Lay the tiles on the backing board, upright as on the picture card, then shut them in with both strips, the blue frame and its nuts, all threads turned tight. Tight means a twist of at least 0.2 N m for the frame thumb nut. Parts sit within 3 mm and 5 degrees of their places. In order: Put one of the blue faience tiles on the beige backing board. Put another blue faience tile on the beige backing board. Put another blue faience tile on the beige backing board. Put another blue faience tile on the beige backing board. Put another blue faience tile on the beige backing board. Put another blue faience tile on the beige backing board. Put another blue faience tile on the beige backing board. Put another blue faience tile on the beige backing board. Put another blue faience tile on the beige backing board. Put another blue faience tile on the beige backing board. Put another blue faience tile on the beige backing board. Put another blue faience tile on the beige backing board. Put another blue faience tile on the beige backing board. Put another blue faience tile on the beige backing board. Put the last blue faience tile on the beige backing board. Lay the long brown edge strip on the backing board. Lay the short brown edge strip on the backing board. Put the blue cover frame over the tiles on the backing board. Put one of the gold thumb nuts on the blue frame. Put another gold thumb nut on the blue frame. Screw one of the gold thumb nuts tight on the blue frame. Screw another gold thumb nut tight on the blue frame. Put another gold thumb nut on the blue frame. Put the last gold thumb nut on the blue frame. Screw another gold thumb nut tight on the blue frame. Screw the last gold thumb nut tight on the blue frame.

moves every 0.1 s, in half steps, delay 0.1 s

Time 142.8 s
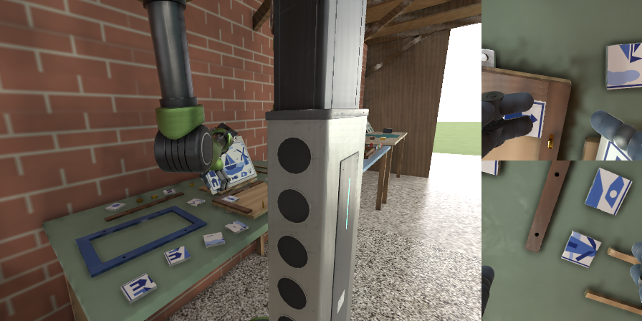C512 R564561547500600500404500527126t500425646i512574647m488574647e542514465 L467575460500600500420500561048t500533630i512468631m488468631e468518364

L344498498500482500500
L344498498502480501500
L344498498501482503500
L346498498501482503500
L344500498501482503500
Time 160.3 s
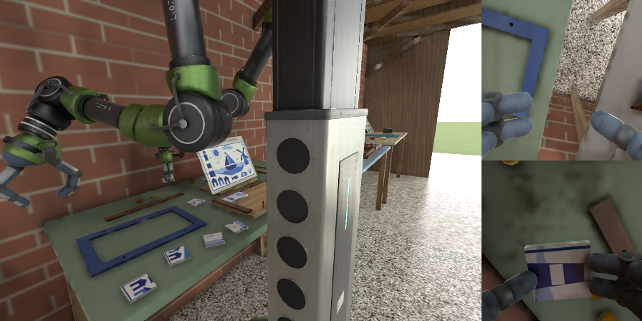C512 R411573500500600500539500408042t500471629i512530631m488530631e495490455 L389544364500600500443500418048t500533630i512468630m488468630e480503352

R503452499e497450501 L503452499e498452499
R502454501e495448503 L503458499e500452500
R502466501e492450504 L503468499e500456500
hold
hold
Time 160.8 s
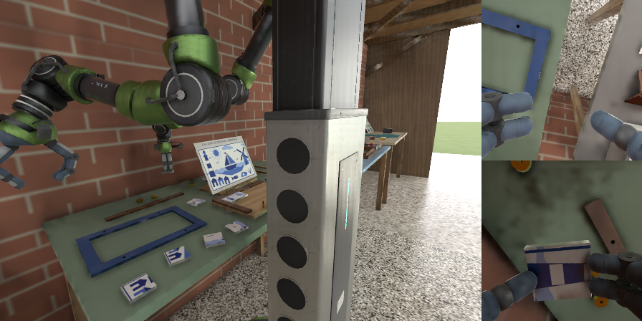C512 R411563500500600500539500408042t500471629i512530631m488530631e494479455 L389534364500600500443500418048t500533630i512468630m488468630e480492352

hold
hold
hold
R508506488501508503500 L508498503500496500500
R517518474503520505500 L513502506498492499500
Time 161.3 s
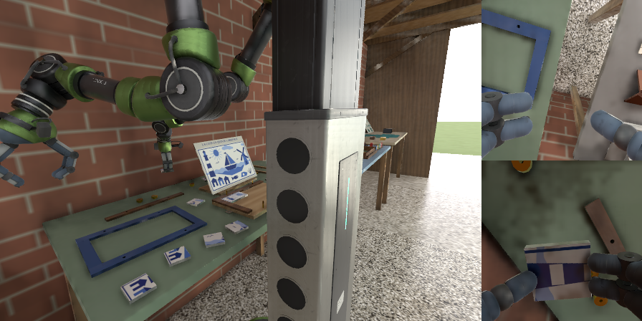C512 R411562500500600500539500408042t500471629i512530631m488530631e494477455 L389533364500600500443500418048t500533630i512468630m488468630e480491352

R541542448500538506500 L528510512498486499500
R564560424498554506500 L547522518498482499500
R589560399494574504500 L574534525501476498500
R605542384494590504500 L595542532503472499500
R613522378493600502500 L610548535504470499500
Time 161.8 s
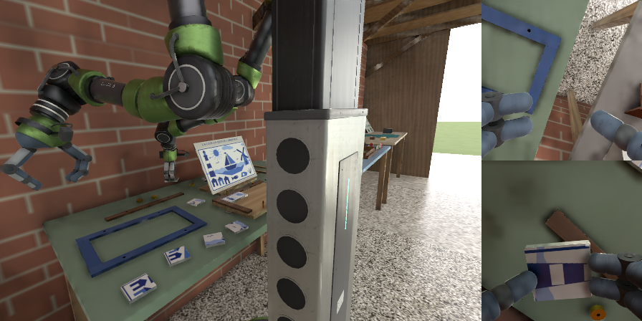C512 R421572487496600500506500400042t500471629i512530631m488530631e501482449 L396537367501600499453499412048t500533630i512468630m488468630e483490349

R617508379493602502500 L616552537506468500500
R618502390493604502500 L619554536508468501500
R619500403491604501500 L619556536510468501500
R618498420491604501500 L619556536511468499500
R619498435489604502500 L620556539511468499500
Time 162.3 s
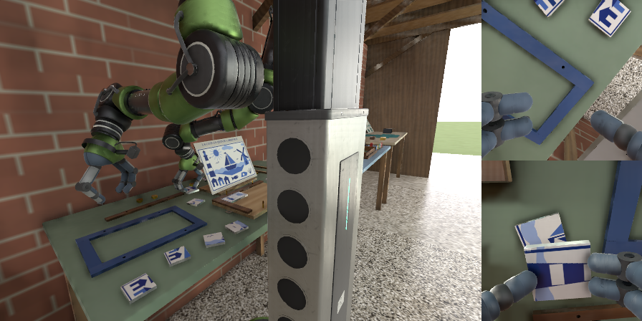C512 R447575461492600500432494427042t500471629i512530631m488530631e520489440 L422549375499600503476503403048t500533630i512468630m488468630e492486334

R620498452489604502500 L620556539510470497500
R621500467489604501500 L621556537510470495500
R621498480488602498500 L618556538508468494500
R620500488488602498500 L618556538505468491500
R614498494491598497500 L616554539499470489500
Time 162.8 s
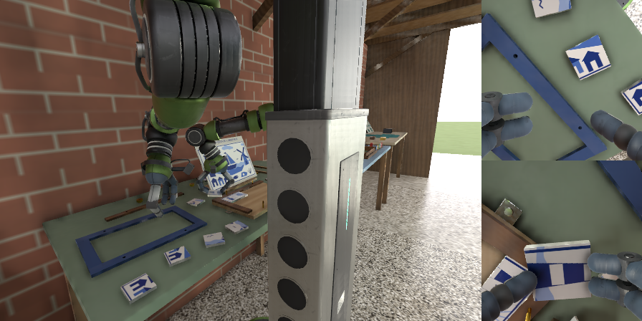C512 R474575450490600501400490501042t500471629i512530631m488530631e543492437 L449562384497599510501510400048t500533630i512468630m488468630e482483319

R604500497492590493500 L610554537495470490500
R580504502495572490500 L597556533491472490500
R555512506497552490500 L580560527489476494500
R527524507499530491500 L554558521491484497500
R513532505498514493500 L533552513492490499500
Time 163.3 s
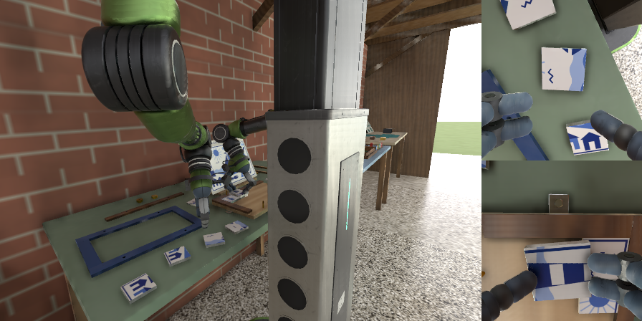C512 R496576450495600500421496562042t500471629i512530631m488530631e559490430 L472576391499600504524504403048t500533630i512468630m488468630e466487326

R503528503500506494500 L516538508494494498500
R500518500499502496500 L508524503
R498510499
R501504498
hold
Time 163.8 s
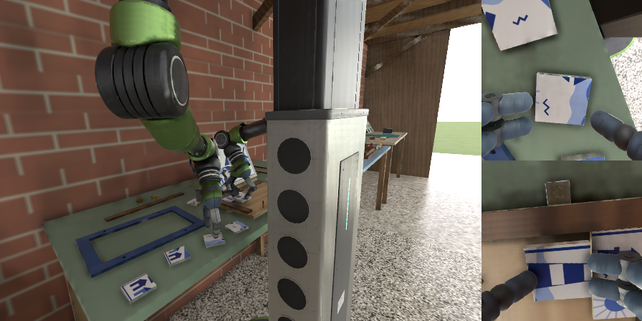C512 R497581451500600500426500567042t500471629i512530631m488530631e556490431 L476584393500600500528500404048t500533630i512468630m488468630e465489333

hold
R500506500 L500504500
R498512499 L499510502
R497518501 L499522502
R497518501 L499530502
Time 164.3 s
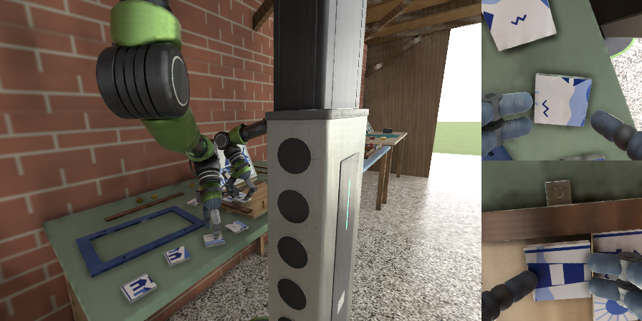C512 R497583451500600500426500567042t500471629i512530631m488530631e555490431 L476585393500600500528500404048t500533630i512468630m488468630e465489334

R496512501 L500526500
R494504500 L500518500t500496500i500505500m500504500
R492500497 Lt500495500m500505500
R492500497 L501502498t500495500i500505500
R496502499 L501498498t500499500i500501500m500501500
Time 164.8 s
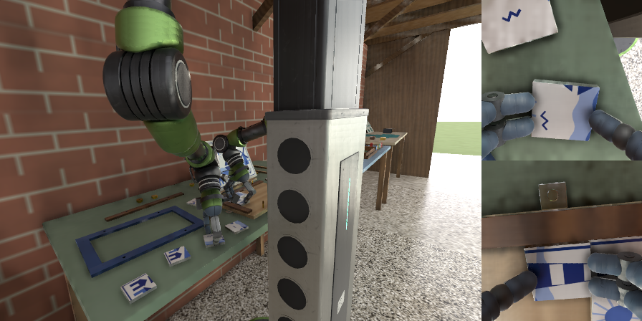C512 R496585451500600500426500567042t500471629i512530631m488530631e553491432 L476590393500600500528500404044t500531630i512470631m488470631e465490336

R496504499500500500500t500515493i500488495m500488495 L501498498t500496498i500503499m500503499
Rt500505498i500496499m500496499 Lt500495498i500504499m500504499
Rt500499500i500501500m500501500 Lt500495498
Rt500498500i500503500m500503500 Lt500494498i500505498m500505498
Rt500498500i500503501m500503501
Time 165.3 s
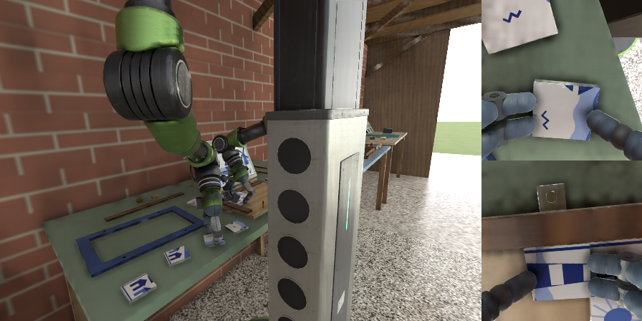C512 R495586451500600500426500567042t500470629i512529630m488529630e553491433 L476589393500600500528500404042t500530629i512470631m488470631e465490336

Rt500498500 Lt500493497i500506498m500506498
Ri500503501m500503501 Lt500492497
hold
Ri500504501m500504501 Lt500491497i500507498m500507498
Ri500504502m500504502
Ri500504502m500504502 Lt500490496i500508497m500508497
Ri500504502m500504502
Ri500504502m500504502 Lt500489495i500509497m500509497
hold
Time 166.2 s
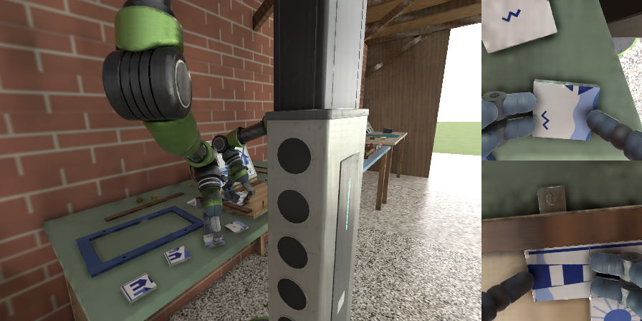C512 R495585451500600500426500567047t500468629i512532631m488532631e553491433 L476589393500600500528500404042t500530629i512470631m488470631e465490336

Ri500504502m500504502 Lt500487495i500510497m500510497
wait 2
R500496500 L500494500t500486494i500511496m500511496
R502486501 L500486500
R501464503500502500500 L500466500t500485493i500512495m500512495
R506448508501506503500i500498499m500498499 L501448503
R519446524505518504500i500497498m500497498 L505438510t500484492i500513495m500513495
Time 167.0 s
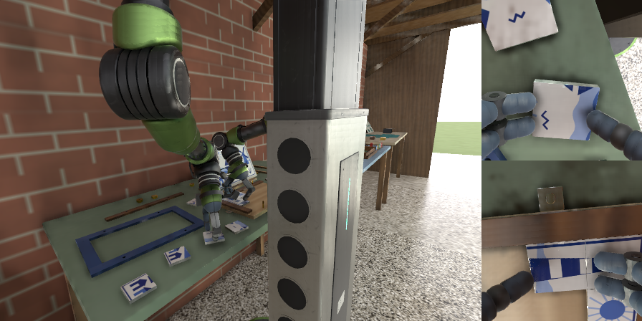C512 R495581451500600500426500568051t500468629i512535633m488535633e554491432 L476585393500600500528500404042t500530629i512470631m488470631e465489335

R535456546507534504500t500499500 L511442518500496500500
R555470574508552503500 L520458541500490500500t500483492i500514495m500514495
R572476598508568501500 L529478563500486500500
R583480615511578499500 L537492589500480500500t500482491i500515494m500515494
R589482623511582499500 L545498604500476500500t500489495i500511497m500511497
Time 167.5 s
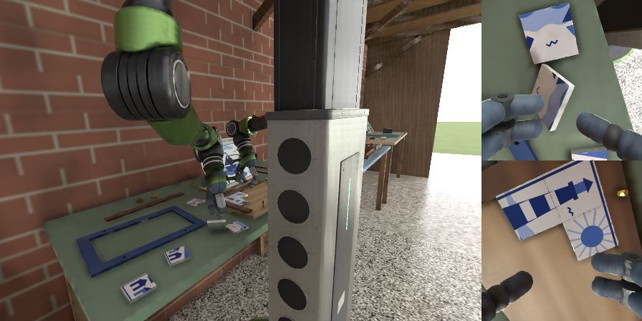C512 R506573466498600505455494589049t500467629i512533631m488533631e558489423 L480576402500600500534500406019t500517623i512480627m488480627e465490336

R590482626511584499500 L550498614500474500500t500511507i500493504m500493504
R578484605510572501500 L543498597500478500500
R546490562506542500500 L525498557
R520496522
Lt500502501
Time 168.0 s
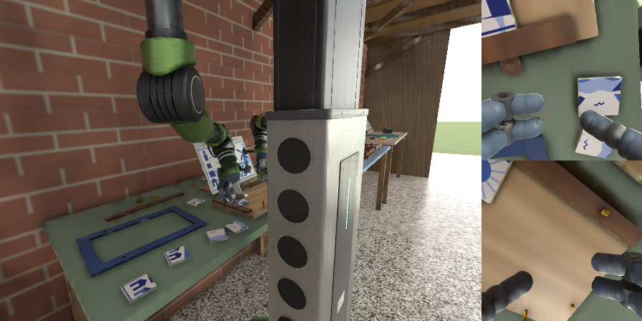C512 R522570489501599511505489599049t500467629i512533631m488533631e546490420 L489575422499600500549500413031t500525629i512476630m488476630e467492356

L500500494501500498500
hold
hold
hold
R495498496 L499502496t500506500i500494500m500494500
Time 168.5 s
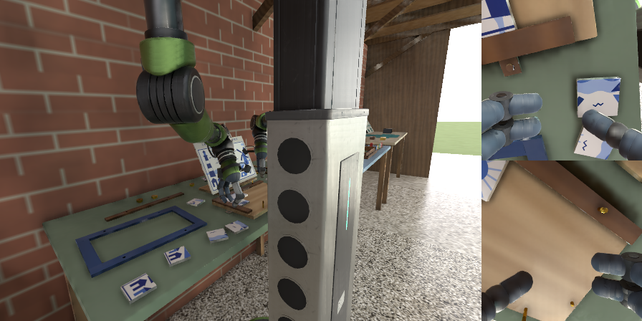C512 R522569489502599512505488599049t500467629i512533631m488533631e546490420 L489575422500600500549500413033t500526629i512476630m488476630e467492357

R484496490501498498500 L496504488500502500500t500507500i500492500m500492500
R458494475500490500500 L486510468500506500500i500493500m500493500
R429492459499480502500 L476518447500510500500
R390492439497464503500 L466526425500516500500
R360494427496452505500 L462532413500518500500t500501500
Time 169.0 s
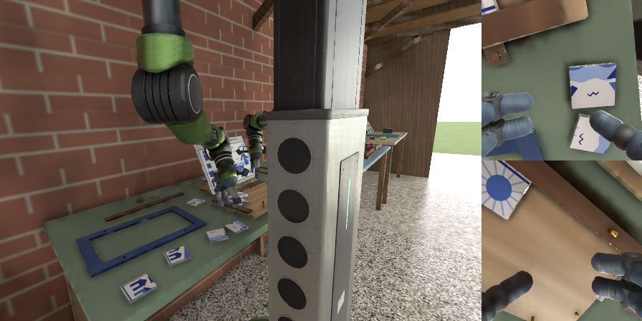C512 R513569484501599512497488599049t500467629i512533631m488533631e549490420 L486578415500600500545500411047t500532630i512468631m488468631e466492353

R343496421496444507500 L463530416500518500500
R339498422497440509500 L469526430502514501500
R345498433499440510500 L478518452502510501500
R354500444501440511500 L488510473499506502500
R370500460502440507500 L496504488
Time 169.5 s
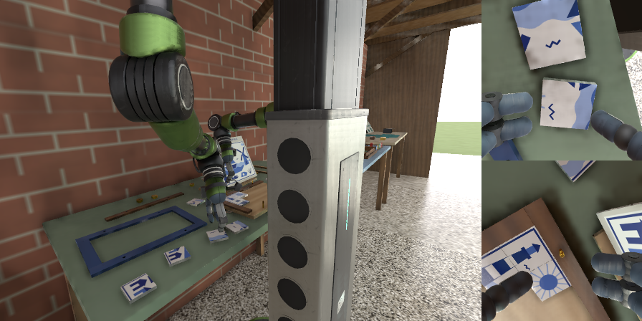C512 R474568467491599509451488586049t500467629i512533631m488533631e544492436 L478584399500600500534500406048t500533630i512468631m488468631e465490339

R382500475503440505500
R394500487502442501500 L501500498
R410502497501446496500
R434514503497454490500
R457532509494464485500
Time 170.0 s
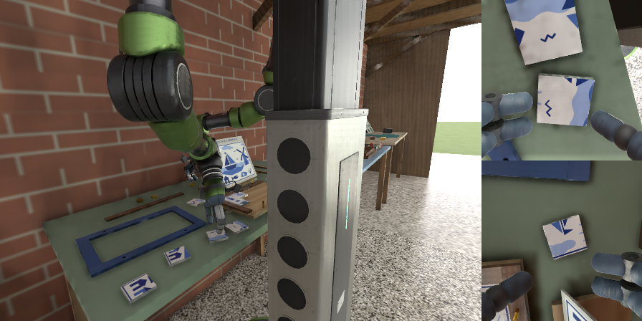C512 R452569464488599506420487559049t500467629i512533631m488533631e526490443 L478584399500600500534500406048t500533630i512468631m488468631e465490339

R482558511492476485500
R497574508494486485500
R505566504496494488500
R504544501
R503522499499500497500
